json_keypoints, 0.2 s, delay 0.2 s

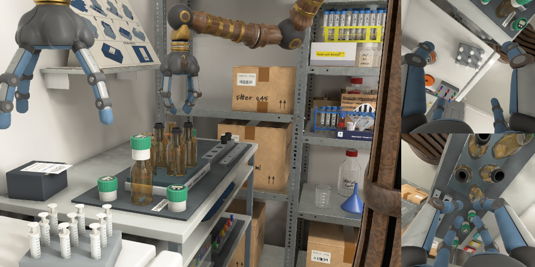R 575 -107 217, 1 0 -100, 100 -10 1, 40, tips 0 -30 179, 30 0 179, 0 29 179, -30 0 179. L 476 451 291, 0 0 -100, -1 -100 0, 195, tips 0 110 179, 110 0 179, 0 -110 179, -110 0 179. Base. Camera -71 910 398, 48 -85 -22, -87 -49 1
{"right": {"points": [573.8, -107.4, 336.7, 545.0, -104.4, 216.5, 604.3, -110.2, 216.9], "thumb": [0.0, -29.8, 178.9], "index": [29.8, 0.3, 178.9], "middle": [0.3, 29.4, 178.7], "ring": [-29.8, -0.3, 178.9]}, "left": {"points": [476.0, 450.7, 411.2, 474.8, 342.9, 291.4, 476.9, 558.3, 291.1], "thumb": [0.0, 109.7, 178.8], "index": [109.8, 0.0, 178.8], "middle": [0.0, -109.8, 178.8], "ring": [-109.8, 0.0, 178.8]}, "base": [0.0, 0.0, 0.000]}

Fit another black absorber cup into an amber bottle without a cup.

{"right": {"points": [570.9, -213.1, 319.0, 541.5, -208.6, 199.0, 600.5, -217.8, 199.0], "thumb": [0.0, -30.1, 178.9], "index": [29.1, 0.3, 178.9], "middle": [0.3, 29.3, 178.7], "ring": [-29.9, -0.3, 178.9]}, "left": {"points": [476.2, 451.6, 411.1, 475.0, 343.9, 291.1, 477.1, 559.3, 291.1]}}
